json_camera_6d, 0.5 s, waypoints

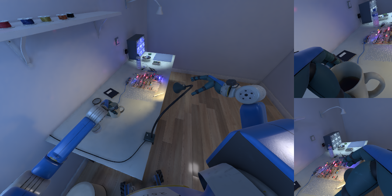R 256 -67 539, -79 19 58, 25 -76 59, 96, tips 15 -12 123, 21 106 124, 4 106 125. L -240 73 704, 26 38 89, 54 70 -46, 74, tips 15 -1 125, 21 -93 127, 4 -87 125. Base. Camera 742, 0 -71 -71
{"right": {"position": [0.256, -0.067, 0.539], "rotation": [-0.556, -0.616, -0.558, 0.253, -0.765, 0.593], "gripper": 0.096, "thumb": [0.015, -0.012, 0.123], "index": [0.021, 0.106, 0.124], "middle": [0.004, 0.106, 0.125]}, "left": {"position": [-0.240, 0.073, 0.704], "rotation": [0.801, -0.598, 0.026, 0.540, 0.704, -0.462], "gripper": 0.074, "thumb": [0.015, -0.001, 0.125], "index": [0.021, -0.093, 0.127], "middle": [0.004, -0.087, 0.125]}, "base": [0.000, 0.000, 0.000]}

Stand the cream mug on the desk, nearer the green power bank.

{"right": {"position": [0.256, -0.067, 0.539], "rotation": [-0.556, -0.615, -0.559, 0.252, -0.766, 0.591], "gripper": 0.096, "thumb": [0.015, -0.012, 0.123], "index": [0.021, 0.106, 0.124], "middle": [0.004, 0.106, 0.125]}, "left": {"position": [-0.176, 0.094, 0.752], "rotation": [0.908, -0.356, -0.222, 0.178, 0.806, -0.564], "gripper": 0.059, "thumb": [0.016, -0.026, 0.124], "index": [0.021, -0.082, 0.128], "middle": [0.004, -0.077, 0.124]}, "base": [0.000, 0.000, 0.000]}
